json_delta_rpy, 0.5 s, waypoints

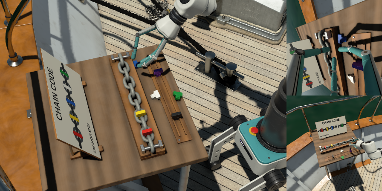R 572 -225 876, 64 -2 -77, -55 69 -47, 30, tips 0 -22 199, 18 11 200, -18 11 199. Base. Camera 882 696 1928, -20 -58 -79, -94 35 -1

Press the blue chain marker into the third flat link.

{"arm": {"position": {"x": -9.6, "y": -28.3, "z": -16.2}, "rotation": {"roll": -27.7, "pitch": 2.5, "yaw": 20.1}, "thumb": {"thumb_x": 0.0, "thumb_y": 0.7, "thumb_z": -0.1}, "index": {"index_x": 0.3, "index_y": 0.1, "index_z": 0.1}, "middle": {"middle_x": -0.5, "middle_y": 0.5, "middle_z": 0.1}}, "base": {"forward": 0.0, "left": 0.1, "turn_left": 0.0}}
